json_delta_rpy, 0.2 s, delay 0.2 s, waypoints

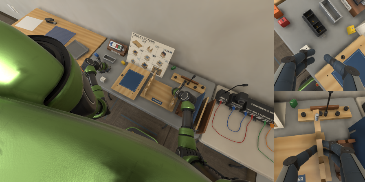R 587 -69 890, 54 -9 -84, -4 -100 8, 5, tips 0 -11 144, 12 12 146, -12 12 146. L 456 563 904, 28 22 -93, 73 -68 5, 21, tips 0 20 145, 12 -18 147, -12 -18 147. Base. Camera 85 31 1765, 36 20 -91, 50 -87 0

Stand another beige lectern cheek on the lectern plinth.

{"right": {"position": {"x": 0.2, "y": 0.3, "z": -3.1}, "thumb": {"thumb_x": 0.0, "thumb_y": -1.2, "thumb_z": 0.1}, "index": {"index_x": 0.0, "index_y": 1.1, "index_z": 0.0}, "middle": {"middle_x": 0.0, "middle_y": 1.1, "middle_z": 0.0}}, "left": {"position": {"x": 0.3, "y": -0.9, "z": 0.5}, "thumb": {"thumb_x": 0.0, "thumb_y": 0.2, "thumb_z": -0.3}, "index": {"index_x": 0.0, "index_y": -0.2, "index_z": -0.4}, "middle": {"middle_x": 0.0, "middle_y": -0.2, "middle_z": -0.4}}, "base": {"forward": -0.1, "left": 0.4, "turn_left": 0.0}}
